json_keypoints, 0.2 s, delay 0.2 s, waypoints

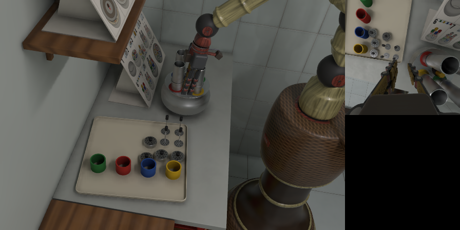R 571 -93 222, 15 0 -99, 2 -100 0, 32. Camera 883 1023 1168, -17 -70 -69, -98 15 9
{"arm": {"points": [553.3, -92.9, 340.9, 570.4, -66.9, 222.1, 571.2, -118.7, 222.2]}}

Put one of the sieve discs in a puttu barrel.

{"arm": {"points": [584.2, -51.0, 273.2, 586.3, -25.3, 153.2, 582.0, -76.1, 153.1]}}
